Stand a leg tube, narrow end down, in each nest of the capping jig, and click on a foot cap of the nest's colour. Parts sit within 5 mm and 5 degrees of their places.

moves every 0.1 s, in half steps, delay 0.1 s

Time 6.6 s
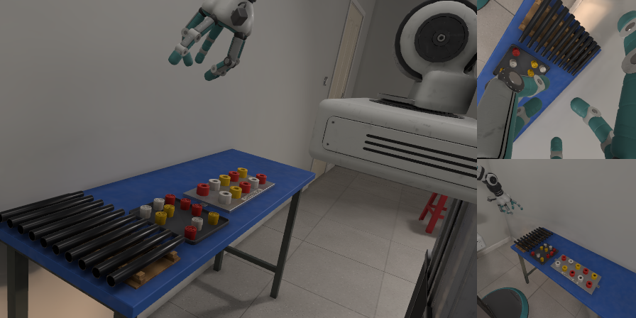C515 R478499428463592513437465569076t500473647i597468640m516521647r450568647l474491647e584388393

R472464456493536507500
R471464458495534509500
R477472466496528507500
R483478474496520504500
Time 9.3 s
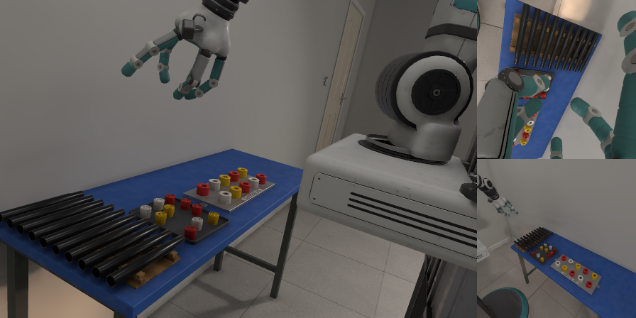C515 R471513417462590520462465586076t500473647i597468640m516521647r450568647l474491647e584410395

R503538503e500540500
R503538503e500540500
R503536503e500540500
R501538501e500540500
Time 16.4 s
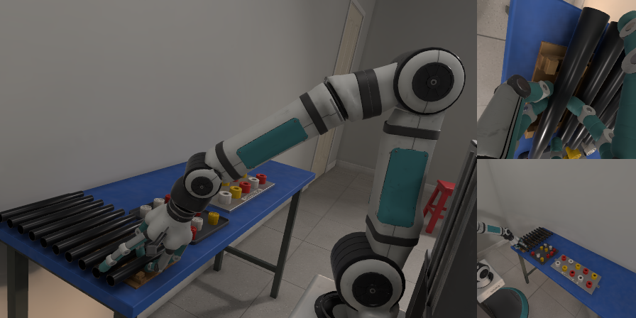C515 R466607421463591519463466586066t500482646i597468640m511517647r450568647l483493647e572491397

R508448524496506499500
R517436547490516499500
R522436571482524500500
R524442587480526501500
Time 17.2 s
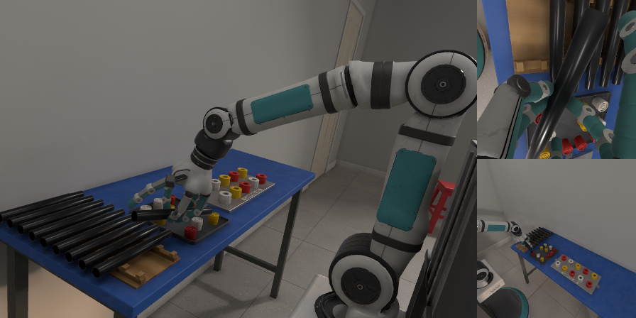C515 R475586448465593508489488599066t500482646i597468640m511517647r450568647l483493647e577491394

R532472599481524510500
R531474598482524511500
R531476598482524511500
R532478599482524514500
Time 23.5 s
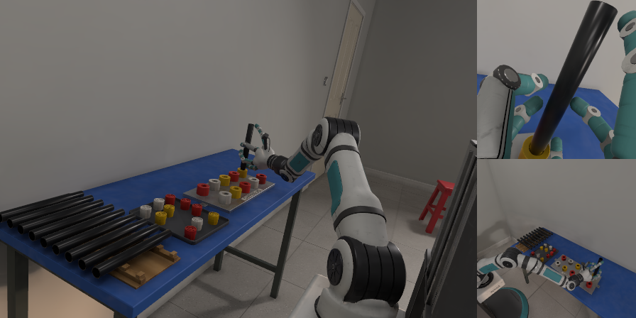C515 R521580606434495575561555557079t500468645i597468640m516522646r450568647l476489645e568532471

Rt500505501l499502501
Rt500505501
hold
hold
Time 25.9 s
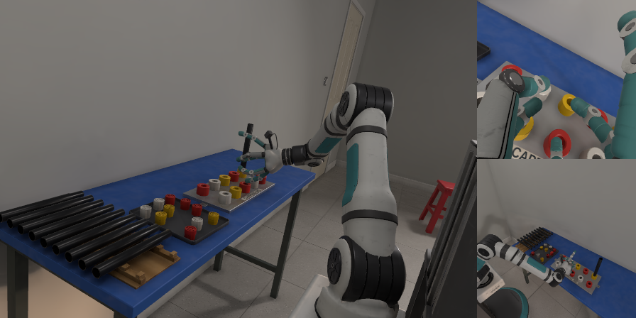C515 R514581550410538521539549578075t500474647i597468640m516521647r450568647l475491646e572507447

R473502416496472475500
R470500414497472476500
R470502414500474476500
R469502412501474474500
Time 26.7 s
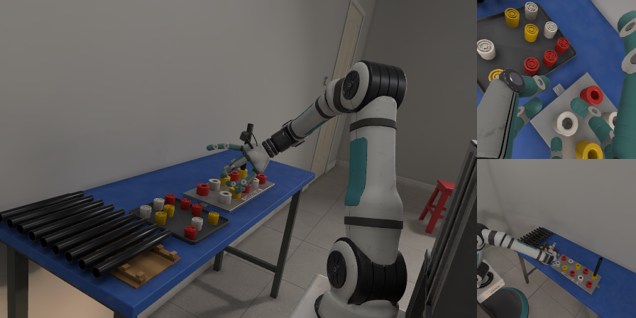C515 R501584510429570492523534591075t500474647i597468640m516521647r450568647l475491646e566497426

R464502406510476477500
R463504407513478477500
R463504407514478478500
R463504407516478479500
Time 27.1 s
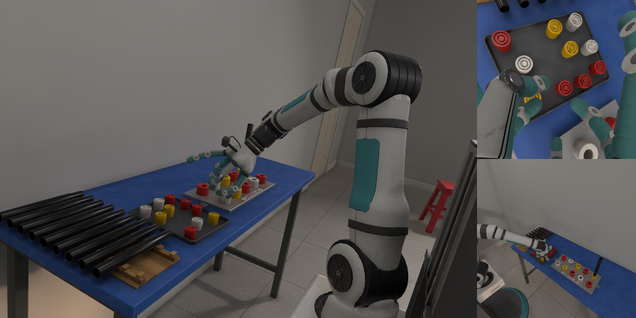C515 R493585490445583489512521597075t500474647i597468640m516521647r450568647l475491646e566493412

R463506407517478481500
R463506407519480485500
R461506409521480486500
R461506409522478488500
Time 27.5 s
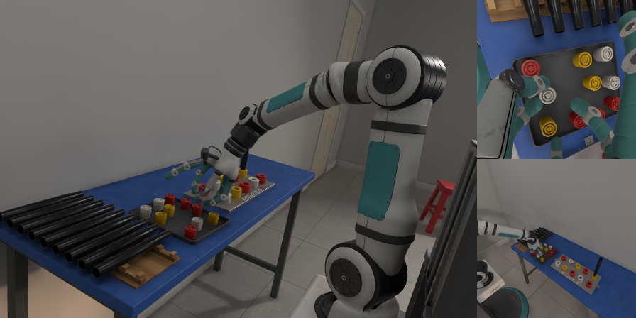C515 R484587469458591494498505600075t500474647i597468640m516521647r450568647l475491646e570491400

R463506407521478489500
R463508407522480490500
R461508409524480495500
R460508410524478497500
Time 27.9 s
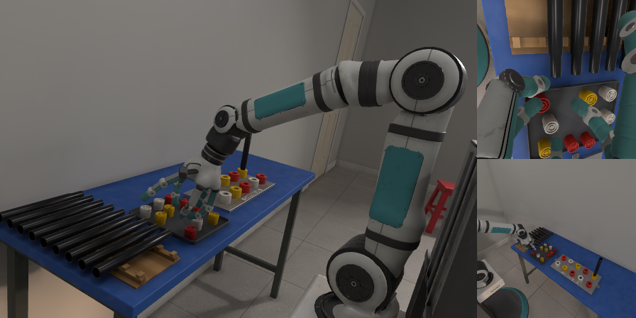C515 R477589451465594504484490598075t500474647i597468640m516521647r450568647l475491646e574491395

R460510410523478499500
R460512410523480499500
R460512413521480500500
R467514430516484503500
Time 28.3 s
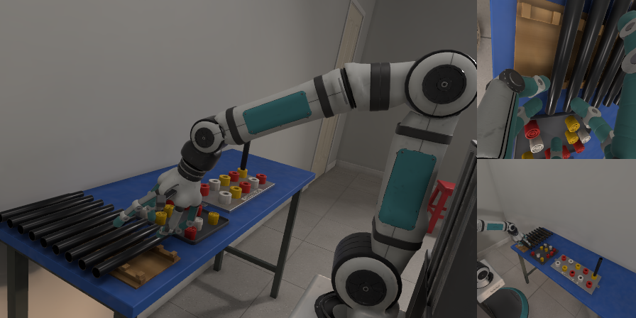C515 R467592431465592516469472591075t500474647i597468640m516521647r450568647l475491646e578492395

R475514450509490502500
R487508475
hold
hold
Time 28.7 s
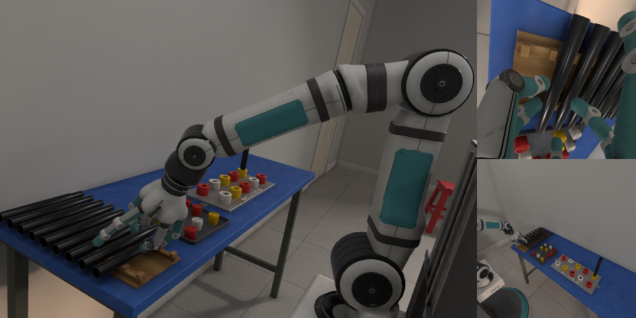C515 R462594422463591519463467587075t500474647i597468640m516521647r450568647l475491646e575491396

R501498501
R500502503
R493518507501498501500
R485538514
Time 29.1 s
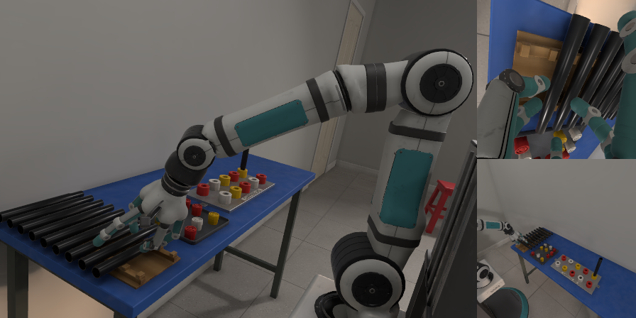C515 R462596423463591519463466586075t500474647i597468640m516521647r450568647l475491646e574491396

R484544515
R484542512
R488532508
R492522506
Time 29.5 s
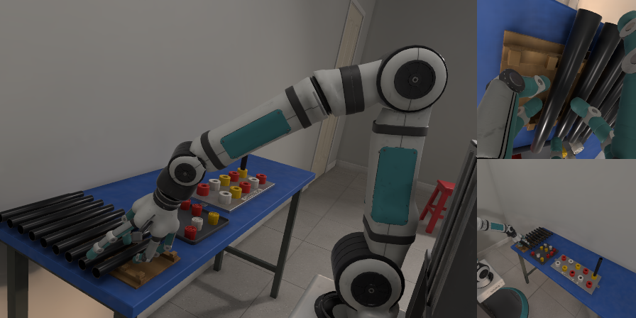C515 R458605425463591519462466586075t500474647i597468640m516521647r450568647l475491646e565492398

R497510506501500501500
hold
R503498500
hold
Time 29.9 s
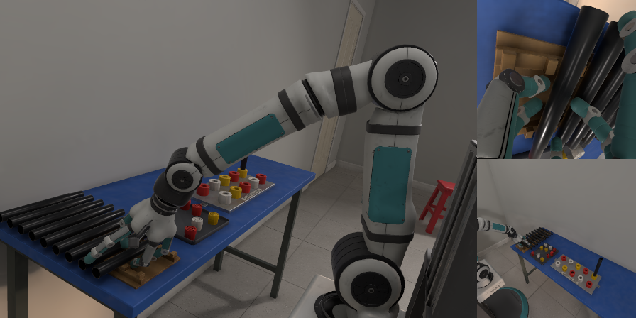C515 R457607426462590520463465586075t500474647i597468640m516521647r450568647l475491646e563492398

Rt500508500m495493500l508503500
hold
hold
Rm497497499
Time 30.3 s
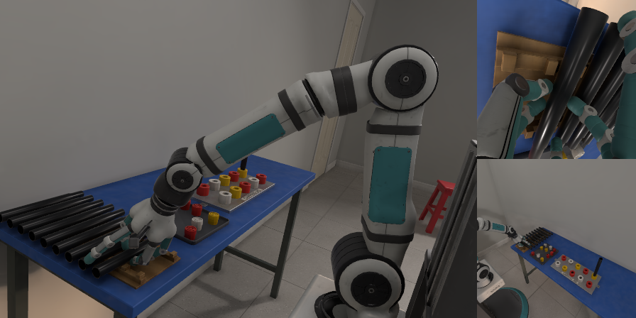C515 R457607425462590520463465586068t500480647i597468640m513517648r450568647l481493647e563492398

Rt500504499m496495498l503502500
Rt500505498m494492496l504503499
Rt500506497m492490495l505503499
Rt500506496m491488493l506504498
Rm490486492l507504497
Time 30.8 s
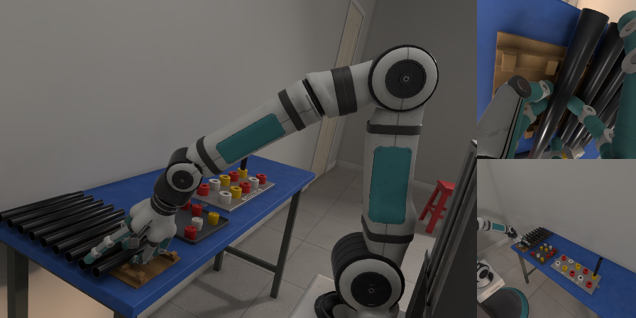C515 R457607425462590520463465586066t500482647i597468640m512517648r450568647l482494648e563492398

Rm490486491l506503496
hold
hold
hold
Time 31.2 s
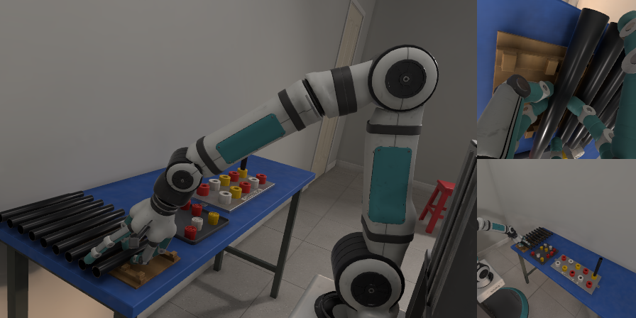C515 R457607425462590520463465586066t500482646i597468640m512517648r450568647l483494647e563492398

hold
R504498504
hold
hold
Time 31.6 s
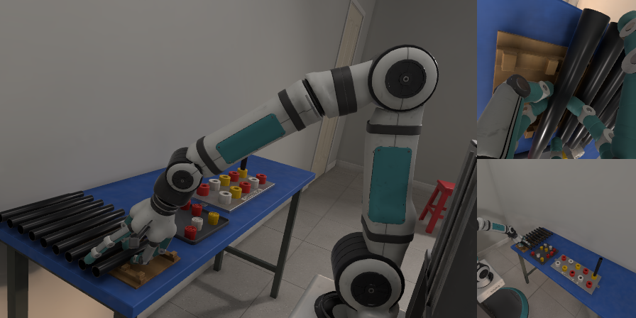C515 R457607426462590520463465586066t500482646i597468640m512517648r450568647l483494647e563492398

R501500501
hold
R503496503
R503476508499500501500
R507452519497502503500
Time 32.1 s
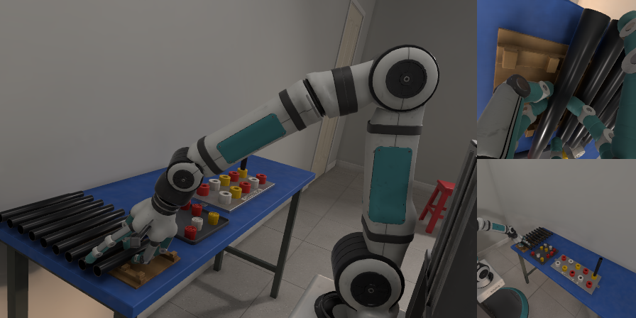C515 R458605427462590520463465586066t500482646i597468640m512517648r450568647l483494647e565492398

R516438542493508510500
R525434562488512519500
R531440576484514523500
R533450586484514523500
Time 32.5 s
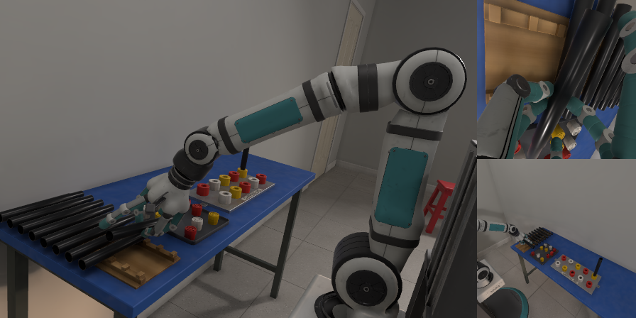C515 R462591439452586516474469591066t500482646i597468640m511517648r450568647l483494647e576491395

R532458590487514523500
R533464592487514523500
R535468593487514523500
R535470593487514523500
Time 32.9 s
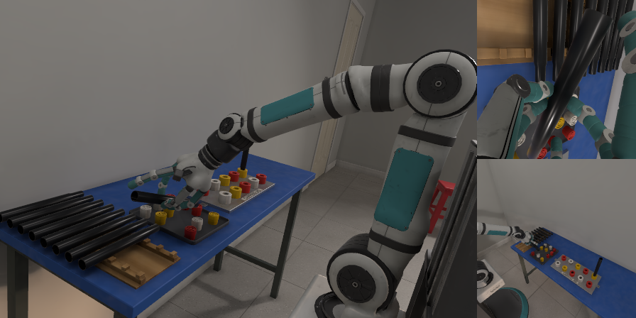C515 R468584456440579512487475596066t500482646i597468640m511517648r450568647l483494647e579492392

R533474595486514522500
R533476595486514522500
R533478595487514523500
R533480595487516523500
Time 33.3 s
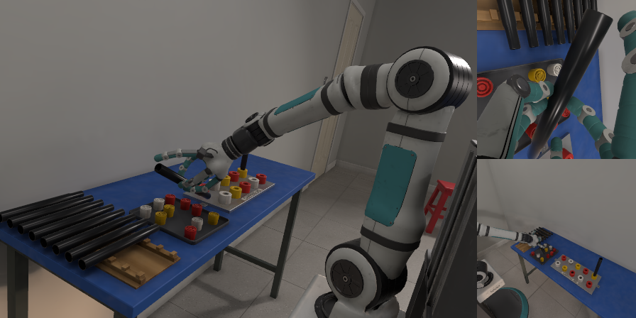C515 R476577480427567511502486599066t500482646i597468640m511517648r450568647l483494647e573491396

R533482595486516522500
R535482593486514522500
R536484594487514523500
R535486596487514523500
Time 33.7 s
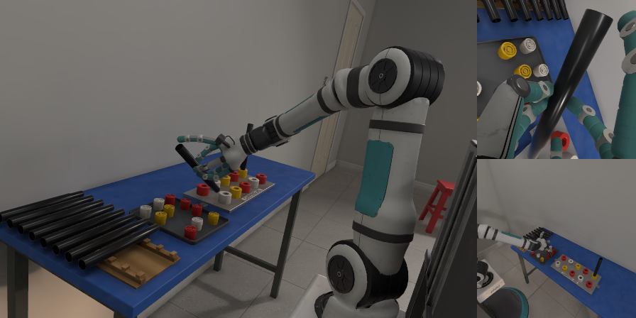C515 R483573501418555513515499599066t500482646i597468640m511517648r450568647l483494647e568492409

R533486595487516523500
R533486595486516525500
R535488593486514525500
R535490593487514523500
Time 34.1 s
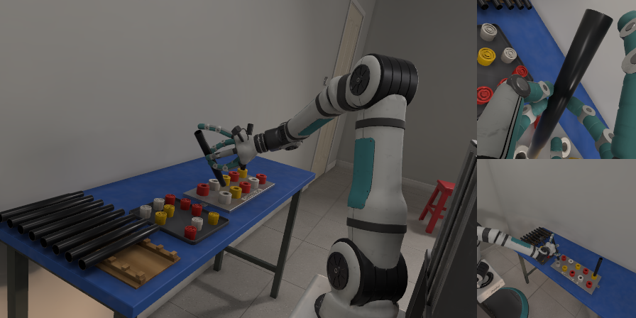C515 R491570523410541517524514596066t500482646i597468640m511517648r450568647l483494647e567496425

R533490595486516522500
R533490595486516522500
R535492593487514523500
R535492593486514525500
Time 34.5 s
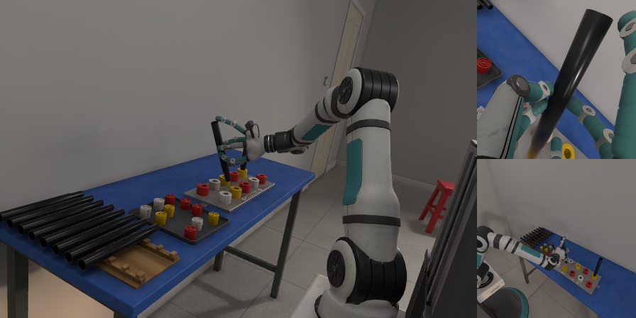C515 R498567544407527523531529591066t500482646i597468640m511517648r450568647l483494647e568503440

R533494595486516525500
R533494595487516523500
R533496592487516523500
R535498593487516523500
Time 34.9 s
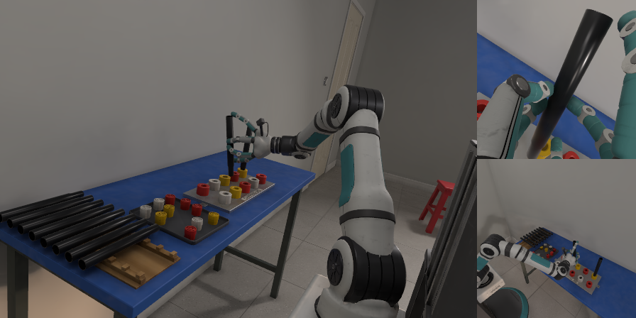C515 R504566563406515530533543584066t500482646i597468640m511517648r450568647l483494647e569511452

R532500593487514523500
R532502590487514523500
R527506575490512518500
R520508553493508510500
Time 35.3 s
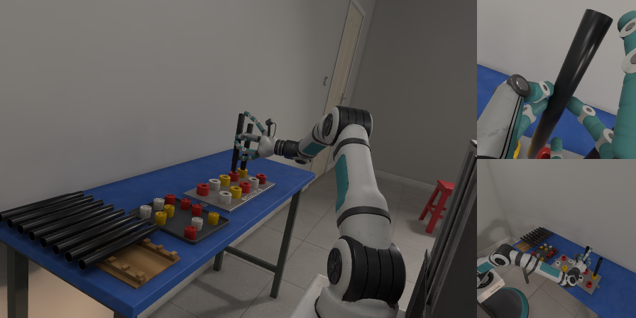C515 R512567586408502539533558575066t500482646i597468640m511517648r450568647l483494647e572527467

R510506528
R505500507
R501496499501502501500
hold
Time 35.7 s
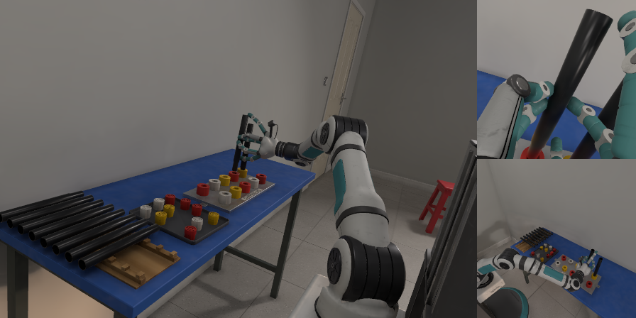C515 R514568590409500541533559573066t500482646i597468640m511517648r450568647l483494647e572530470

hold
hold
hold
R500496494
hold
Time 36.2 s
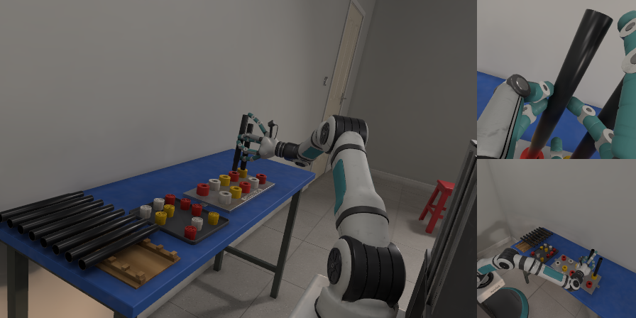C515 R514568590409500541533559573066t500482646i597468640m511517648r450568647l483494647e572530470

R498496496
hold
hold
hold
R498502496504500496500
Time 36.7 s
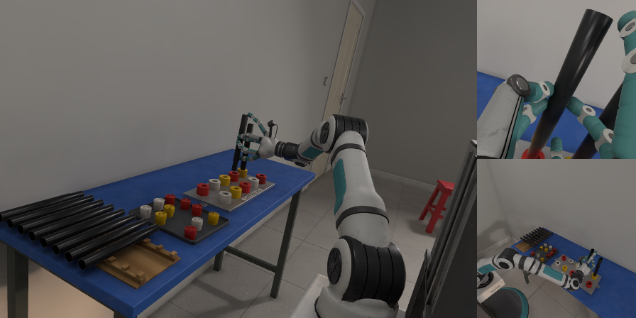C515 R513568590409500541533559573066t500482646i597468640m511517648r450568647l483494647e572530470

R496508496507500493500
R497512497507500495500
R499514499
R501516499
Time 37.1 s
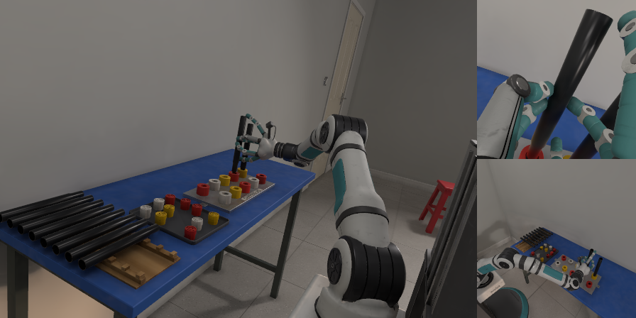C515 R512571589409502541535555576066t500482646i597468640m511517648r450568647l483494647e572530470

R501518499
R500522497
R500524497
R501526496
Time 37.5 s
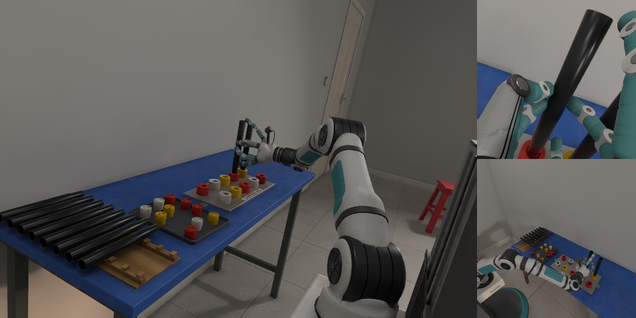C515 R512576590409502541535555576066t500482646i597468640m511517648r450568647l483494647e571533471

R503524497
R501512499
hold
hold
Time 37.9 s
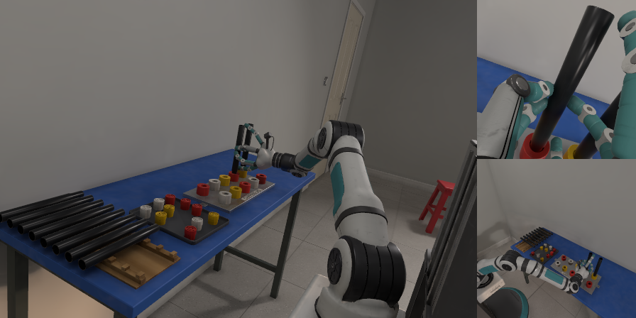C515 R513580590409501541535555576066t500482646i597468640m513516648r450568647l484492646e572534472

Rt500490500m504506500l492498499
R500502497t500487499m505507500
Rt500488497m504507499
Rt500495500m503505500l492498501
Rt500502501m500501500l496500501
